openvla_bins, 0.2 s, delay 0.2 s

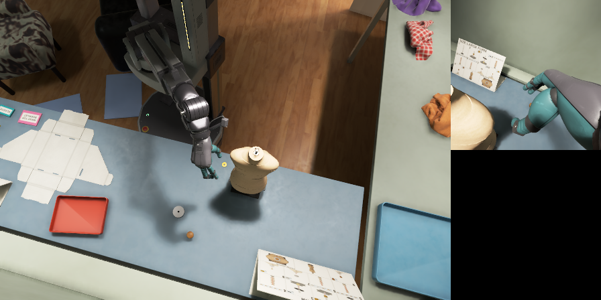R -32 56 1066, 38 42 83, -24 91 -35, 66, tips 15 7 122, 24 88 123, 6 88 123, -9 31 78, -18 32 70. Base. Camera 2178, 0 -34 -94

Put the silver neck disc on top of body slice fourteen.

109 149 153 130 124 129 180 128 128 128 128 128 128 128 128 128 128 128 128 128 128 128 128 128 128
